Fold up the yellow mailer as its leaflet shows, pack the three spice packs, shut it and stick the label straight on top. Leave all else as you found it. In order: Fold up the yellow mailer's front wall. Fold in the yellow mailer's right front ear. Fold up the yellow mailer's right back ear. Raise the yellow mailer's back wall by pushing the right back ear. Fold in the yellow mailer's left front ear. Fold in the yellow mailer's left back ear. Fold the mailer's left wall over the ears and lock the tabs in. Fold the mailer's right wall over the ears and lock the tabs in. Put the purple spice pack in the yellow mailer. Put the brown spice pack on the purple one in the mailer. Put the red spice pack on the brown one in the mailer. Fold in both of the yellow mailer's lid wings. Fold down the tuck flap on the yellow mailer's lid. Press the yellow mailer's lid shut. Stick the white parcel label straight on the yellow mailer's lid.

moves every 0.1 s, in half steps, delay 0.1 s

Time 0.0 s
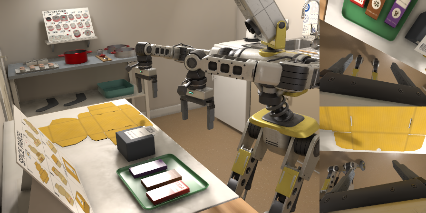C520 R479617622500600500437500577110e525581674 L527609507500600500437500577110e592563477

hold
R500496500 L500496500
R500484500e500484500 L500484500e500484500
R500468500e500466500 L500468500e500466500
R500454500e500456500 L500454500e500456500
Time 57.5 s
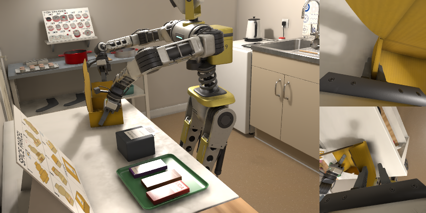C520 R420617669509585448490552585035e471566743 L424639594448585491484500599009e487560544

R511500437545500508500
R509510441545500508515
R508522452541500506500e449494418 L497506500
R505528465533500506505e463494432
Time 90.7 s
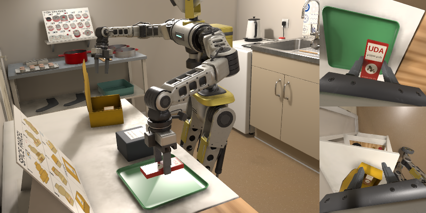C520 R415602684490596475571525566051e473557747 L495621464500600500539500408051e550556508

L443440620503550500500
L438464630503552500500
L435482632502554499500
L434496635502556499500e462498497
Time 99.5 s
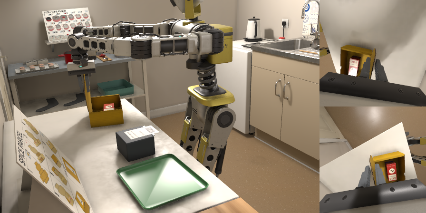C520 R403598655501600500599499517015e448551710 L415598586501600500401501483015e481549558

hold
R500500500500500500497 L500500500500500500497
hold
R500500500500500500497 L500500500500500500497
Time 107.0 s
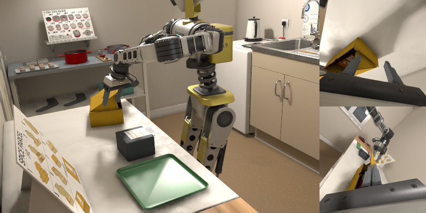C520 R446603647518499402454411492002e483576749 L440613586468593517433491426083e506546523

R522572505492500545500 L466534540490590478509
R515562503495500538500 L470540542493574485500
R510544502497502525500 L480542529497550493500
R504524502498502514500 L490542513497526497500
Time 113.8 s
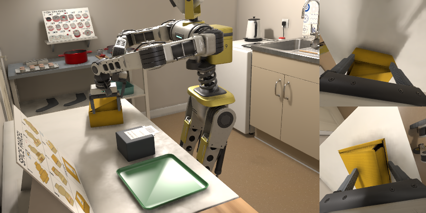C520 R434621638475597496596525515085e449562711 L434623591495598521401499483100e491555538

R514512502504500479500 L554442418495502542497e613462398
R508514501504500476500 L575460414496502547497e641478401
R506516501504500476500e498510491 L589476416498502545497e663498415
R503518500502500478500e498506488 L598486421500502538497
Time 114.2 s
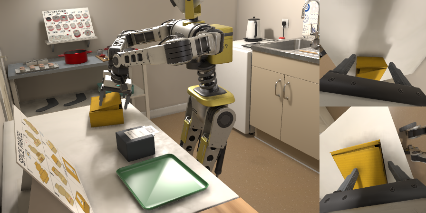C520 R436623638490599498598511515085e449563710 L447612574466592519406469484094e513547518

R503518500503500482500 L605490423499502534497
R503520500 L605500426498500530497
R501510502501500494500 L599498428499500527497
L593504433498500532497
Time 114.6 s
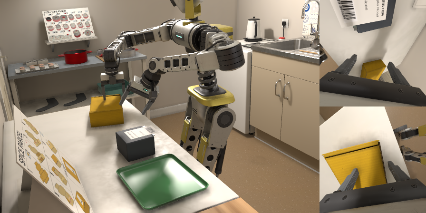C520 R436625638498600500599502515085e449564709 L468610557443580519418445485088e554551508

L585510437498500542497
L576512441499500547497
L558512451498498548497
L541514459496498547497
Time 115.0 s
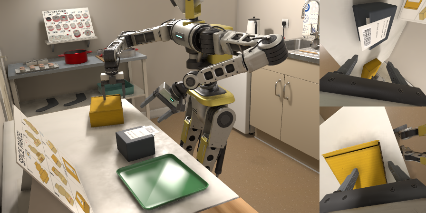C520 R436625638499600499599501515085e449564709 L486612544421559519438422486082e592551520

L535516464496498547497e489462496
L532520466497498544497
L519532472499500534497
R501510502 L506538479500500523497e450526466
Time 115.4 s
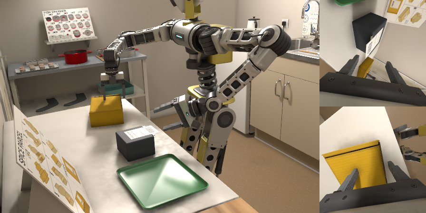C520 R436625638499600499599501515085e449564709 L494616536406531517467407487076e593544521

L498526488499500511497e459514474
L497508497500500503497
L497500500500500500497
L498500501500500500497
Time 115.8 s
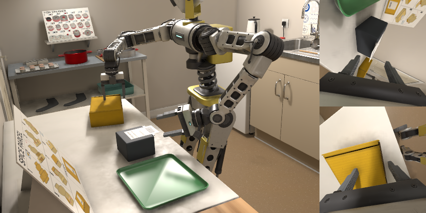C520 R436625638499600499599501515085e449564709 L494621534404524517474404487070e586548516

L498500501500500500497
L497500500502500499497
L497500500502500499497
L500500500500500500497
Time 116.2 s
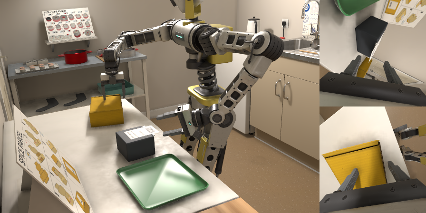C520 R436625638499600499599501515085e449564709 L494621534404524518474404487064e586548516

L500500500500500500497
L500500500500500500497
L497500500500500500497
L497500500500500500497
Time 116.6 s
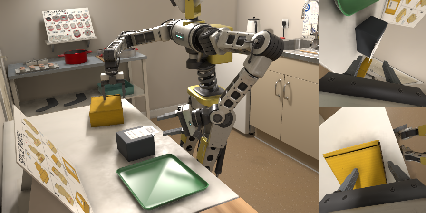C520 R436625638499600499599501515085e449564709 L494621534404524518474404487058e586547516

L497500500500500500497
L500500500500500500497
L500502500500500500497
L500502500500500500497
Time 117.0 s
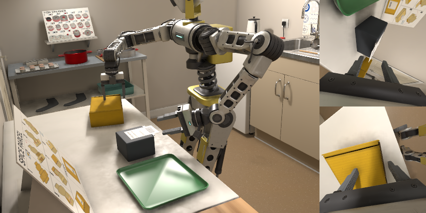C520 R436625638499600499599501515085e449564709 L494620534404524518474404487052e586547516

L497500500500500500497
L497500500500500500497
L500500500500500500497
L500500500500500500497
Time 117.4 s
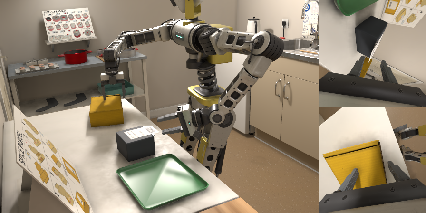C520 R436625638499600499599501515085e449564709 L494621534404523518474404487046e586548516

L500500500500500500497
L497502500500500500497
L497502500499500498497
L500500500499500498497
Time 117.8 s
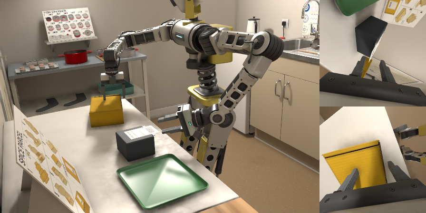C520 R436625638499600499599501515085e449564709 L494621534404523518474404487040e586548516

L500500500500500500497
L500500500500500500497
L497500500500500500497
L497500500500500500497
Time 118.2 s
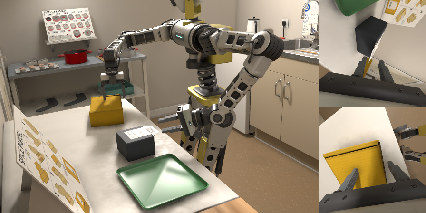C520 R436625638499600499599501515085e449564709 L494620534404524517474404488034e586547516

L499502498500500500497
L500500500502500499497
R501502502 L493502501502498499495
R501486502 L474506503
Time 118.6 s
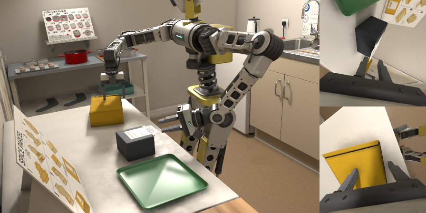C520 R436625638499600499599501515085e449564709 L494620534404524517474404487026e586547516

R499470498502506496494 L461508503
R488468492502526499500 L464508503
R480476485500546500486 L475506504
R472478481500566500500 L488504502
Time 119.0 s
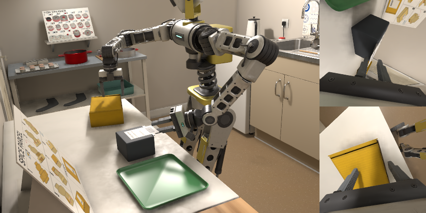C520 R435620637500600500600500502085e448562708 L487622535404524517474404487026e581550514

R467474478500576500477 L497502500500500500474
R466472476500580500500
R464472475500580500492 L501498502
R466472476500580500500 L504496502
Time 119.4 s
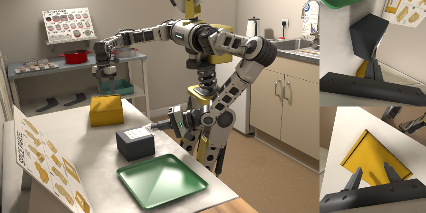C520 R428614632500600500586500448054e447561702 L486622535404523517474404487000e580551513

R466470476500580500491 L507486502
R466470476500582500500 L511474504
R467474478500576500495 L513460507
R472478481501562502500 L511442507
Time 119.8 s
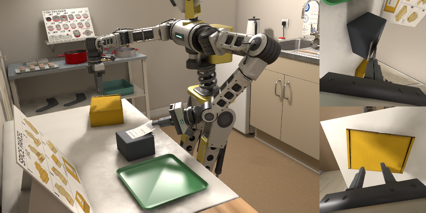C520 R420608627501600500541500409040e446558695 L487618536404524517474404487000e583549515

R480486488501544502500 L499436521500502500500
R491494495500522500500 L471448557500506500500
L445466588500510503500
L429484603500514503500
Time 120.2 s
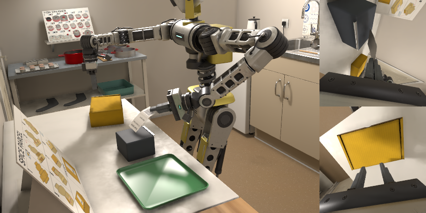C520 R417605625501600500515500401040e445557690 L484606544405524519473404487000e590545519

L426498606500514503500
L425502607500512503500
R500500500 L426504606498512501500
L426504606498512501500
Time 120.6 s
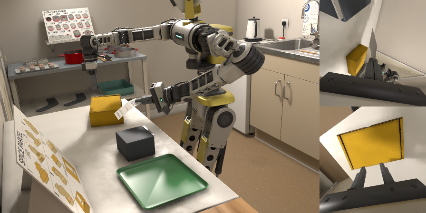C520 R417605625501600500515500401040e445557690 L468605568407522529475404490000e569555510

L426502606498512501500
L426502606498514501500
R500500500500502500500 L425502604500514503500e352526537
L425502604500512503500
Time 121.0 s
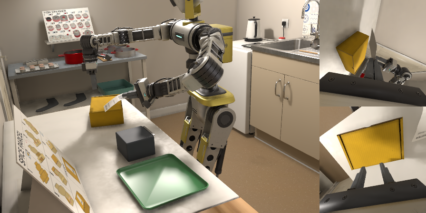C520 R417605625501600500515500401040e445557690 L453606591410521538475403493000e536564510

L429502606498510501500
L438508611498508501500
L452510606500506500500
L467510586
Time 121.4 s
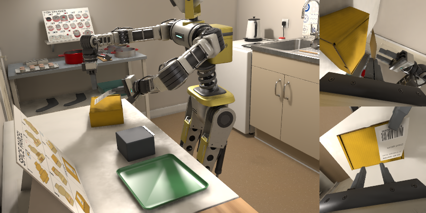C520 R417605625501600500515500401040e445556690 L439607615412520544476403496000e508569524

L481510556500500500500
L492506525
hold
hold
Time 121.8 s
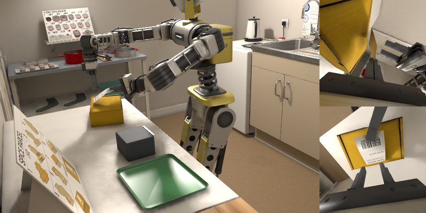C520 R417605625501600500515500401040e445556690 L435608625413520544476403496000e498573535

hold
L500500500
R500502500
R500510497 L500510500
R501522494498498501500 L502522499500498500500
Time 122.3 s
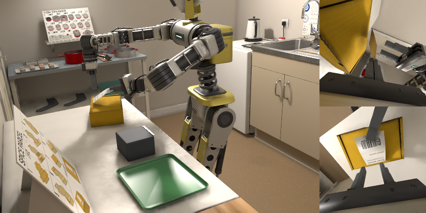C520 R417605625501600500515500401040e445557690 L435608625413520545476403496000e498573534

R501534492 L503530500
R500542490501498502500 L506532501500498500500
R500546490 L506530501
R499548493500498500500 L508528501
